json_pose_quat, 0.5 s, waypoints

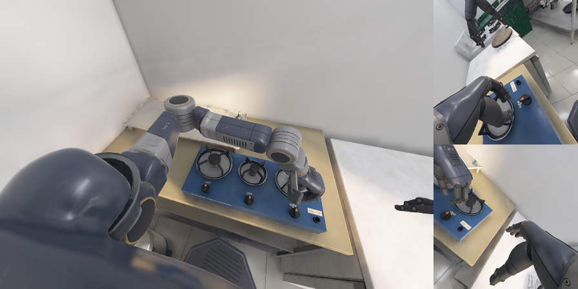R 368 -351 225, 0 0 -100, 94 34 0, 96, tips 15 -12 123, 21 106 124, 4 106 125, -13 107 122, -28 104 102. L 376 -114 148, 0 0 -100, -28 96 0, 22, tips 15 -29 124, 24 -65 125, 6 -65 125, -10 -40 61, -22 -40 54. Base. Head 28 50. Camera 101 33 611, 57 30 -77, 47 -88 0
{"right": {"position": [0.368, -0.351, 0.225], "rotation": [0.000, 0.573, 0.819, -0.001], "gripper": 0.096, "thumb": [0.015, -0.012, 0.123], "index": [0.021, 0.106, 0.124], "middle": [0.004, 0.106, 0.125], "ring": [-0.013, 0.107, 0.122], "little": [-0.028, 0.104, 0.102]}, "left": {"position": [0.376, -0.114, 0.148], "rotation": [0.001, -0.142, 0.990, 0.002], "gripper": 0.022, "thumb": [0.015, -0.029, 0.124], "index": [0.024, -0.065, 0.125], "middle": [0.006, -0.065, 0.125], "ring": [-0.010, -0.040, 0.061], "little": [-0.022, -0.040, 0.054]}, "base": [0.000, 0.000, 0.000], "head": [0.490, 0.873]}

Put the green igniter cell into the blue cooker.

{"right": {"position": [0.368, -0.350, 0.225], "rotation": [0.001, 0.573, 0.819, -0.002]}, "left": {"position": [0.520, 0.023, 0.155], "rotation": [0.000, -0.330, 0.944, 0.002], "thumb": [0.015, -0.028, 0.124], "index": [0.024, -0.066, 0.125], "middle": [0.006, -0.066, 0.125], "ring": [-0.010, -0.040, 0.066], "little": [-0.021, -0.039, 0.060]}, "head": [0.487, 0.873]}
